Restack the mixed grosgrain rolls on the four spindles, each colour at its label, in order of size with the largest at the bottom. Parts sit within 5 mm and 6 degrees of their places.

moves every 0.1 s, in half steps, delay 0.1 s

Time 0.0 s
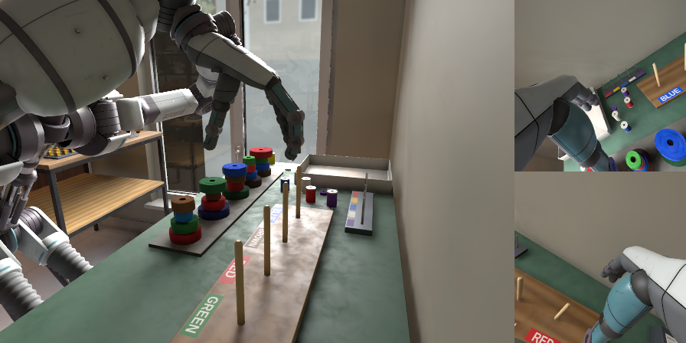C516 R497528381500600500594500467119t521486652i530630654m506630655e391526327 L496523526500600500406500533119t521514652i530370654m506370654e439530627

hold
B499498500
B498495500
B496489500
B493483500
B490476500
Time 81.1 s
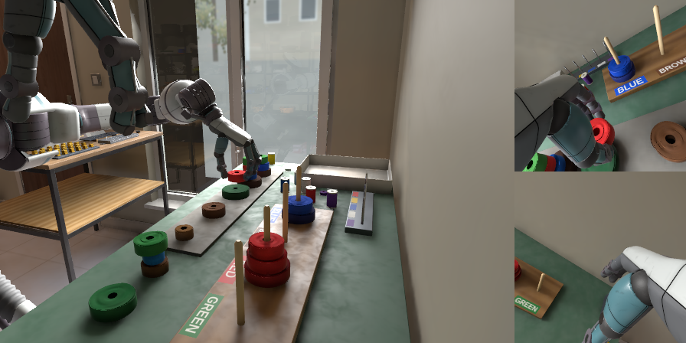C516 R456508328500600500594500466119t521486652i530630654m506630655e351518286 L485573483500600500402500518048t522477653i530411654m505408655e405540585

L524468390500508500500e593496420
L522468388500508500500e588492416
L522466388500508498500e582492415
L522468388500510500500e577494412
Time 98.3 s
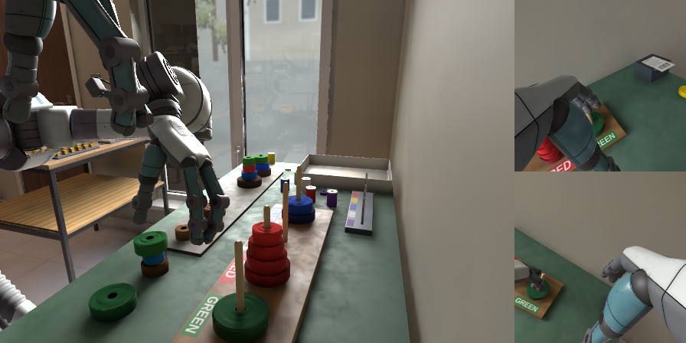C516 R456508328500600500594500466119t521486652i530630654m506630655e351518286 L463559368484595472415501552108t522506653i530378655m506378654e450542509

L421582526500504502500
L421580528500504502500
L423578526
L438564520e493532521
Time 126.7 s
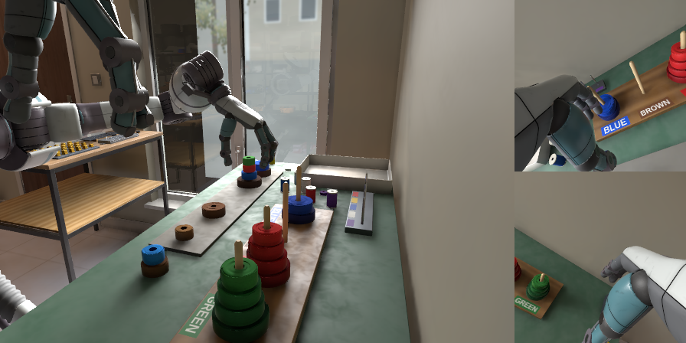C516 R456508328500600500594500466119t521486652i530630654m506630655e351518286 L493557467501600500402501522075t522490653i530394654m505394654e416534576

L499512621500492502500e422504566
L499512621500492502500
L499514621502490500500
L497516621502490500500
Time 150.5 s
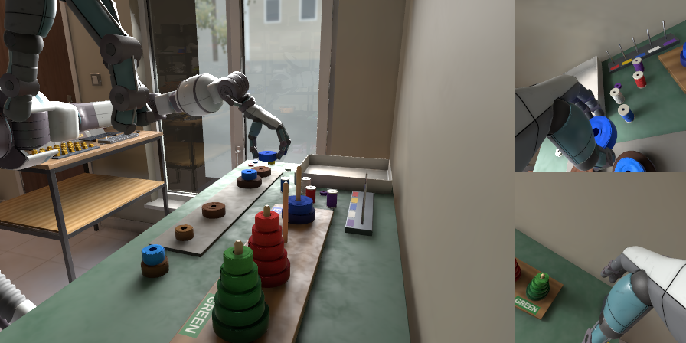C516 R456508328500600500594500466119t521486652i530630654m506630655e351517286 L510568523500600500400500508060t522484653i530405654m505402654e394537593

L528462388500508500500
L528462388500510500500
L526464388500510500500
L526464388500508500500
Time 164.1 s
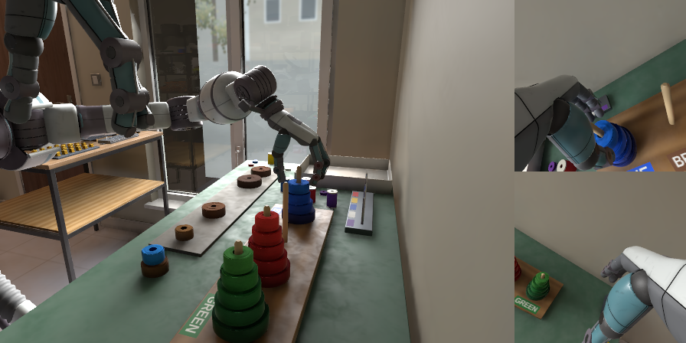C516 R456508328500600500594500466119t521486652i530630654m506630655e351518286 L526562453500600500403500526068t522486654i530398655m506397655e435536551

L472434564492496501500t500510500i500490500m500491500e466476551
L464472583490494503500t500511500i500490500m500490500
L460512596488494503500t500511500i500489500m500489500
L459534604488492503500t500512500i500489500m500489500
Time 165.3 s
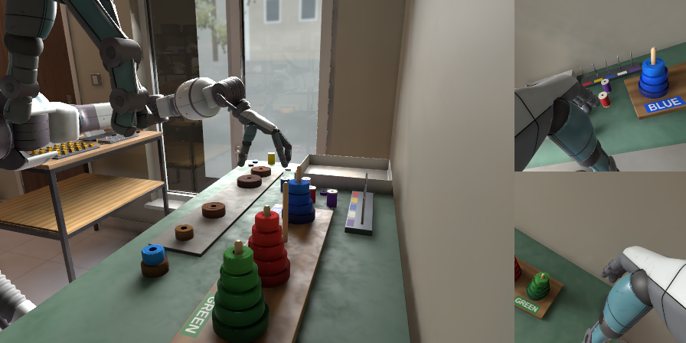C516 R456508328500600500594500466119t521486652i530630654m506630655e351518286 L502572509498597477401501512117t522511653i530373655m505373654e388538596

L457544604488492503500
L458544600488494503500e404484538
L466536583490494503500e423490528
L475528560492496501500e446494517
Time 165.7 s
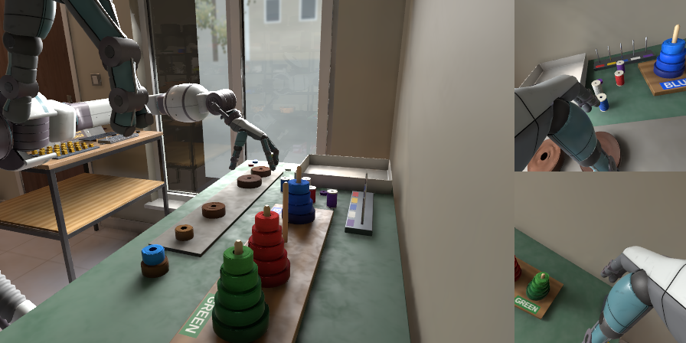C516 R456508328500600500594500466119t521486652i530630654m506630655e351518286 L494580529498595469400500507117t522511653i530373655m505373654e369535604

L488512530496498501500e469498510
hold
hold
hold
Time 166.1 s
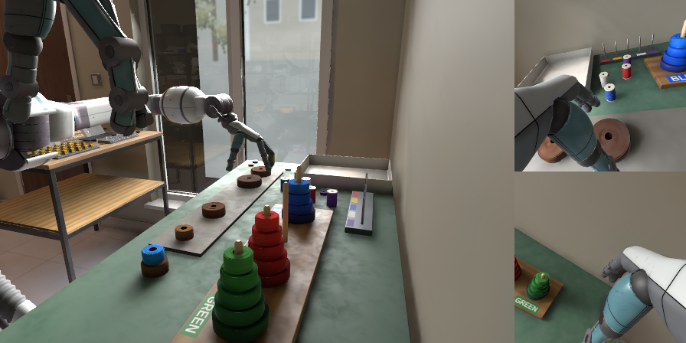C516 R456508328500600500594500466119t521486652i530630654m506630655e351518286 L492582532498595467400500506117t522511653i530373655m505373654e365534605

hold
L499518490t500495500i500502500m500505500
L499534480t500492500i500506500m500508500
L499544476t500490501i500508500m500511501
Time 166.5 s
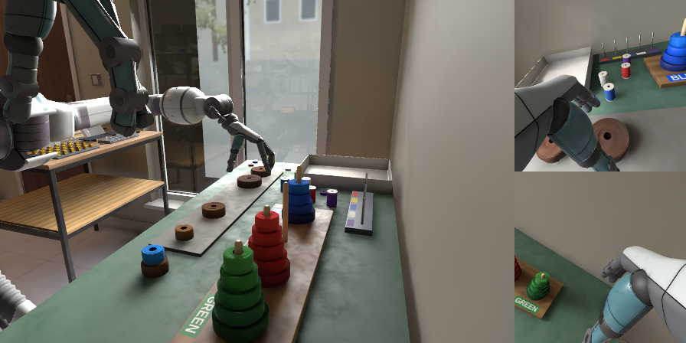C516 R456508328500600500594500466119t521486652i530630654m506630655e351518286 L492585531498595468400500506108t522506653i530377656m505378654e366534605

L502538484t500490500i500507499m500511501
L501528492t500489500i500507499m500511500
L500516498t500489500i500508500m500511500
Lt500501500i500510500m500505500
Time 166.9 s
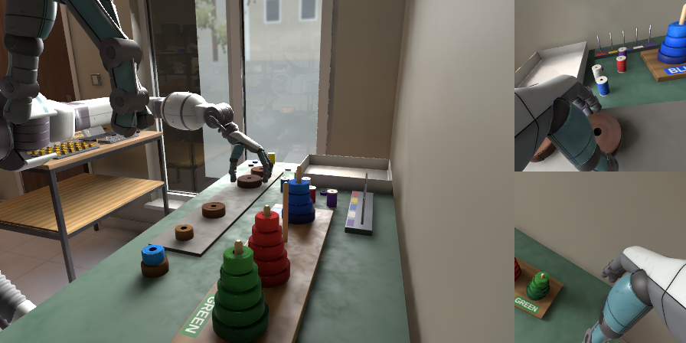C516 R456508328500600500594500466119t521486652i530630654m506630655e351518286 L493591528498595468400500506086t522495653i530387655m505389655e368535605

Lt499497500i500501500m500501500
Lt499489500i500502500m500503499
L500500500t499481500i500505500m500504499
L500492498t500481500i500508501m501506500
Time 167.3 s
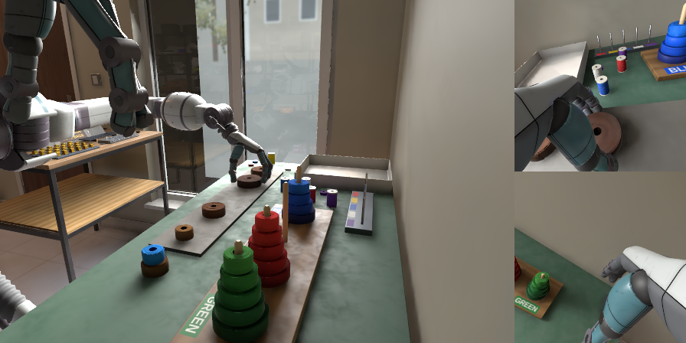C516 R456508328500600500594500466119t521486652i530630654m506630655e351518286 L492591528498595468400500506083t522493653i530391655m505389654e367535605

L501478492t500481499i500510500m501510499
L507454473500502500500
L512438450500504500500m500511499
L518436423500506500500
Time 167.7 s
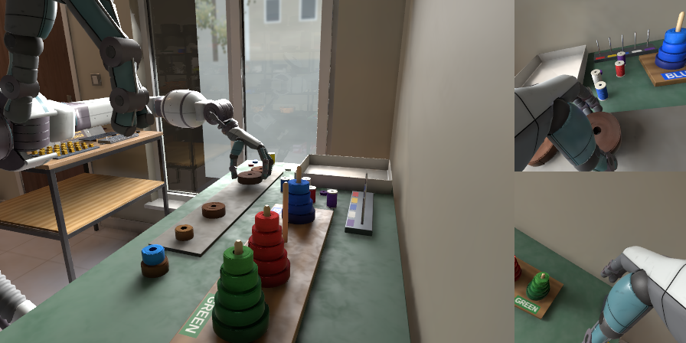C516 R456508328500600500594500466119t521486652i530630654m506630655e351518286 L493583524498595468400500507082t522493653i530391655m506389654e371535604

L522446404500508500500
L525450396500508500500
L525452396500508500500
L523452396500508500500
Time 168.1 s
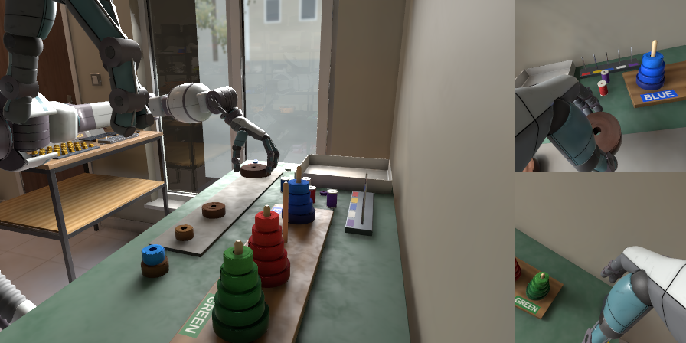C516 R456508328500600500594500466119t521486652i530630654m506630655e351518286 L498572504496595468401500512082t522493653i530392655m505389654e386538597

L523452396500510500500e581502457
L523450396500508498500
L525450396500508498500
L523454396500508500500
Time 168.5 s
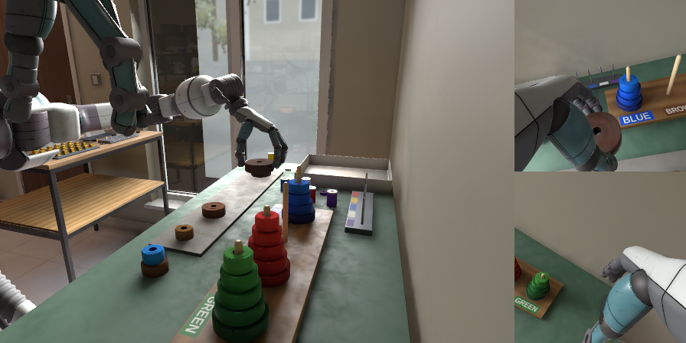C516 R456508328500600500594500466119t521486652i530630654m506630655e351518286 L502563483494595468402500518082t522493653i530392655m505389654e402538587

L523452396500508500500
L523452396500508500500
L523454394500508498500e574486430
L525460394500508498500e571484426
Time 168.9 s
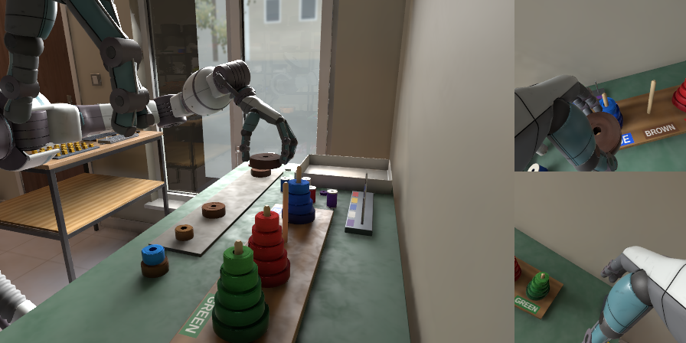C516 R456508328500600500594500466119t521486652i530630654m506630655e351518286 L507554462492595469403500524082t522493653i530392655m505389654e418537573

L525466392500508498500e569484423
L524480390500510500500e568492417
L526486388500510500500e565492411
L526496388500508500500e558494414
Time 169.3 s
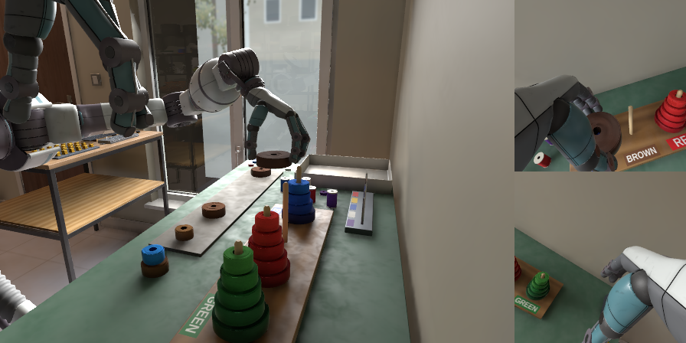C516 R456508328500600500594500466119t521486652i530630654m506630655e351518286 L512548438489595470405499531082t522493653i530392655m505389654e432535556

L524498390498508498500e553494413
L519506411498506498500e540498430
L514506436500504498500t502481500i499509500
L508506469500502498500
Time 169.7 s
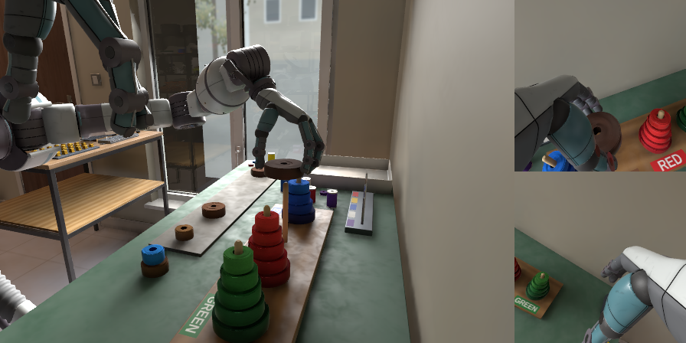C516 R456508327500600500594500466119t521486652i530630654m506630655e351518286 L515549422488595470406499534082t522493653i530392655m505389654e440534542

hold
hold
hold
hold
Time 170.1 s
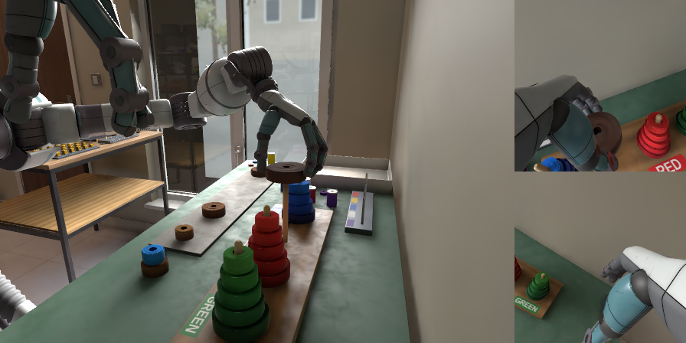C516 R456508328500600500594500466119t521486652i530630654m506630655e351518286 L515549421489595470406500535082t523493653i529392655m505390654e440534541

L500506500t499481499
L498514500
L498524502
L500530500
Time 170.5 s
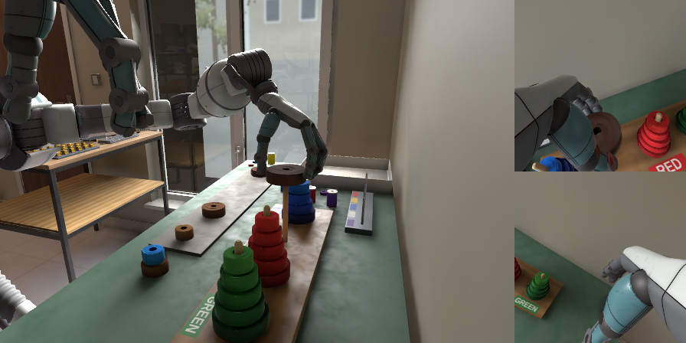C516 R456508328500600500594500466119t521486652i530630654m506630655e351518286 L515553421489595470406500535082t522493653i529392655m505390654e440535541

L500542500
L500556500
L500580502e494530513
L500596502e492532515
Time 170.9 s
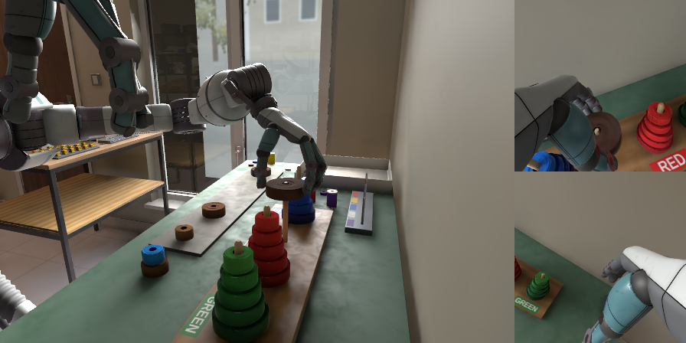C516 R456508328500600500594500466119t521486652i530630654m506630655e351518286 L515563421489595470406500535082t522493653i529392655m505389654e439540543

L500606500
L500602500
L500584500
L500560500
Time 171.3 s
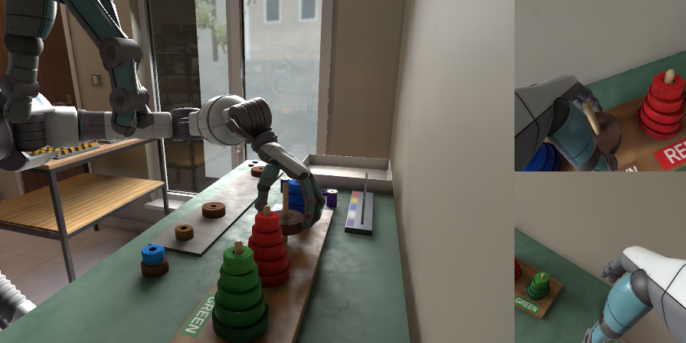C516 R456508328500600500594500466119t521486652i530630654m506630655e351518286 L515583421489595470406500535082t522493653i529392655m505389654e438548545

L500534500
L498520498
L500508500
L500502500
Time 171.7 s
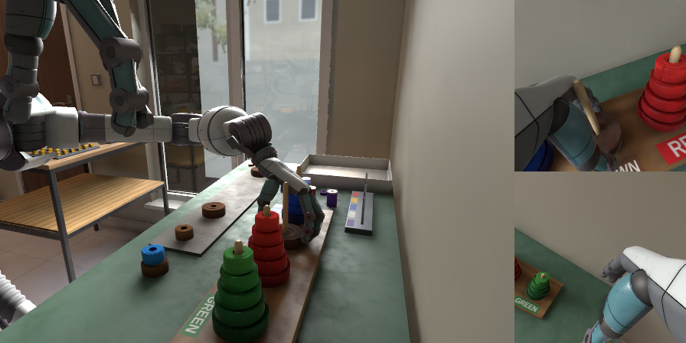C516 R456508328500600500594500466119t521486652i530630654m506630655e351518286 L515588421489595470406500535082t522493653i529392655m505389654e437551545

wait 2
Lt500491500i500504500m501505500
L500500500t500499500i500500501m500501500
Lt500501500i500499500m500499500
L500498500
Lt500501500i500499500m500499500
L500494500i500499500m500499500
L496476499t500505500i500495500m500495500e502484500
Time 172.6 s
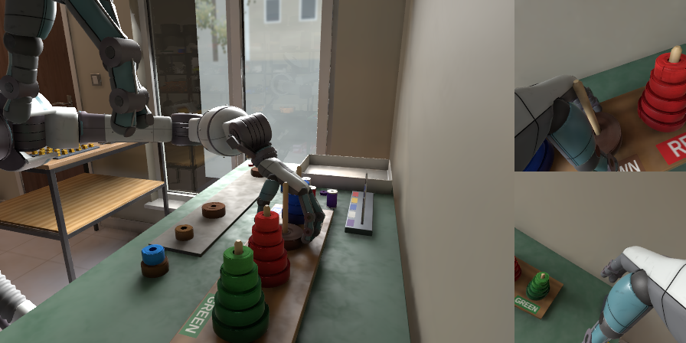C516 R456508328500600500594500466119t521486652i530630654m506630655e351518286 L515588421489595470406500535087t522496653i530389655m505388654e437551545

L492452497t500508500i500492500m500492500e504472498
L485418496502500500500e505462495
L477396493504502499500t499504500m501497500e505456495
L473384491e509450489
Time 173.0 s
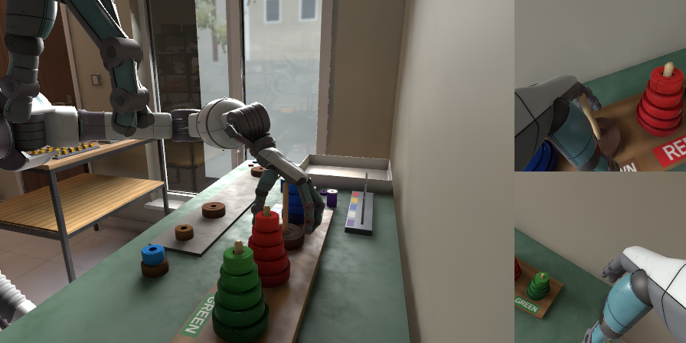C516 R456508328500600500594500466119t521486652i530630654m506630655e351518286 L513576420489595470406500535102t522503653i530382655m505380654e438544545

L470384490504502498500e508448487
L462398487506502497500t500499500e508452485
L447422482508504497500e505460489
L427466477510506497500e501476496
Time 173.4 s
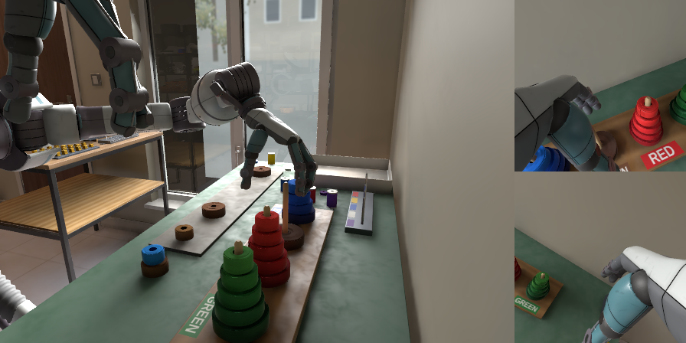C516 R456508328500600500594500466119t521486652i530630654m506630655e351518286 L506555418490596473407501536102t521504653i530381655m506380654e439535543

L410506473512506497500e500490500
L397542469514506496500e502504498
L397550467513506494500e503504494
L395554467513506494500e506506487
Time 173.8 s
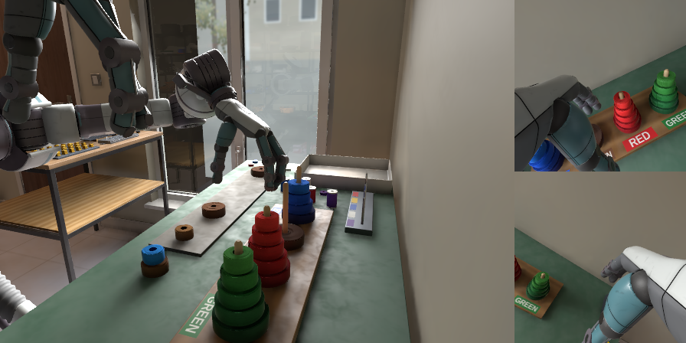C516 R456508328500600500594500466119t521486652i530630654m506630655e351518286 L488557413493598481408501540102t521503653i530381655m506380654e440534542

L395554467514506496500e510504481
L395556467514506496500e513502474
L395552467514508496500
L395554467514508496500
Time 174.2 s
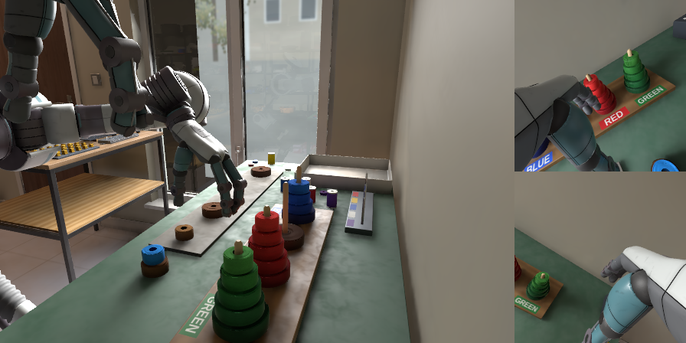C516 R456508328500600500594500466119t521486652i530630654m506630655e351518286 L468568407497599490410501543102t521503653i530381655m506380654e442535537

L399552468514506496500
L416544474512504497500
L439530482510504497500e515498460
L468514490
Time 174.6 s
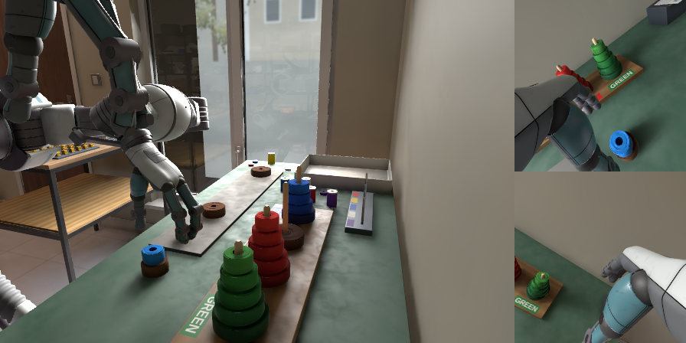C516 R456508328500600500594500466119t521486652i530630654m506630655e351518286 L449577402500600498411501546102t521503653i530381655m506380654e445536528

L488506498
hold
hold
hold
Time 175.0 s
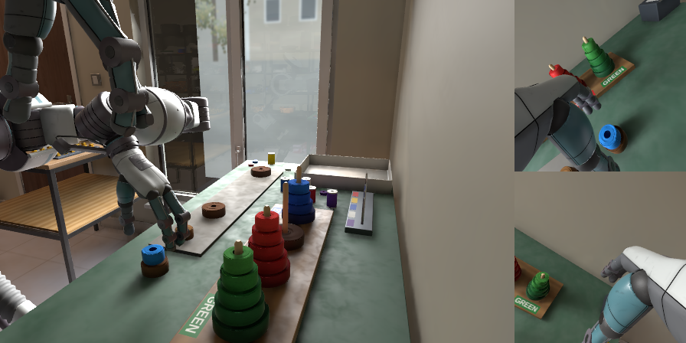C516 R456508328500600500594500466119t521486652i530630654m506630655e351518286 L446578401501600500412500547102t521503653i530381655m506380654e446536527

L499518494t500496500i500502499m500504500
L499534492t500492500i500505499m500507500
L499544492t500490500i500508500m500510500
L501538494t500489500i500509500m500511500
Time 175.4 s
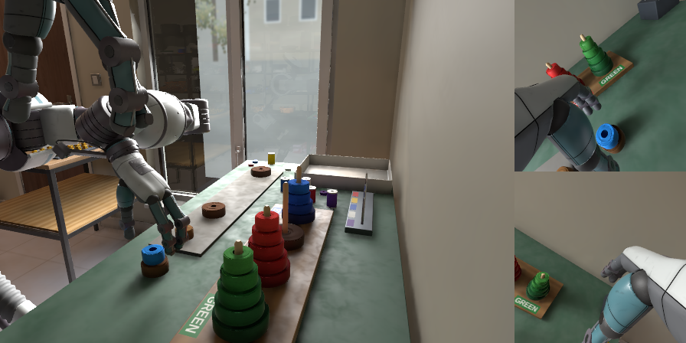C516 R456508328500600500594500466119t521486652i530630654m506630655e351518286 L446583400500600500412500547092t522497653i530385654m506385654e446539526

L500528498t500489500i500510500m500511500
L500516500t500489500i500511500m500511500
Lt500490500i500511500m500511500
Lt500490500i500511500m500511500
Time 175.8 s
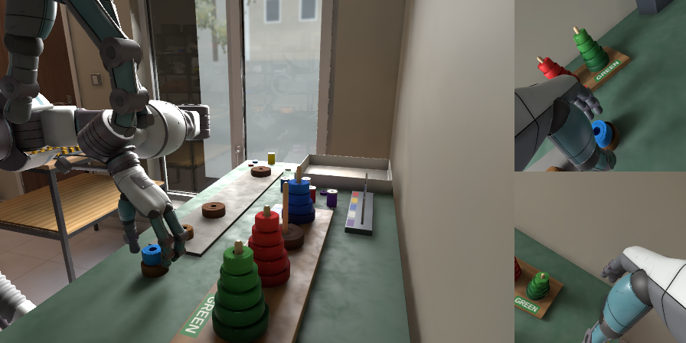C516 R456508328500600500594500466119t521486652i530630654m506630655e351518286 L446588400500600500412500547065t522484653i530398654m506399654e446542526

Lt500491500i500511500m500511500
Lt500491500i500511500m500511500
Lt500491500i500510500m500505500
Lt500493500i500505500m500505500
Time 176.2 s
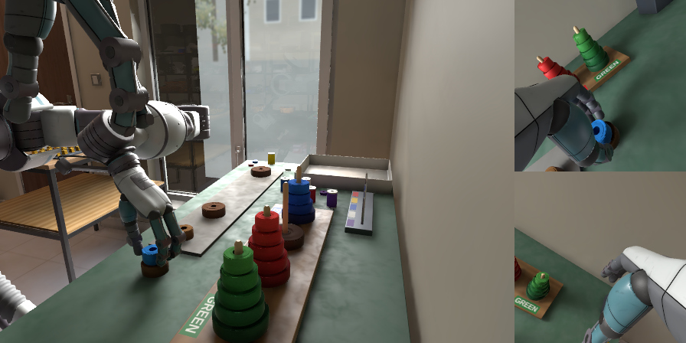C516 R456508328500600500594500466119t521486652i530630654m506630655e351518286 L446588400500600500412500547041t522474653i530412655m506412655e446541526

Lt500500499i500501500m500502500
Lt500494499i500504499m500504499
Lt500489497i500507498m500505498
L500498500
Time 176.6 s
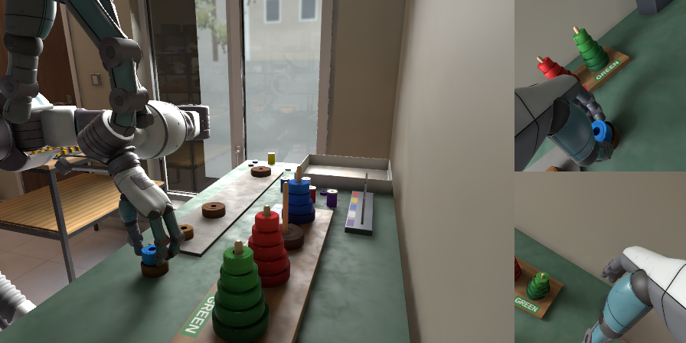C516 R456508328500600500594500466119t521486652i530630654m506630655e351518286 L446588400500600500412500547038t522473653i530415654m506413655e446541526

L502488502t501487498i500507499m500506499e499486504
L507474505
L529454519500498500500
L551442534500496502500t500488498m500506498
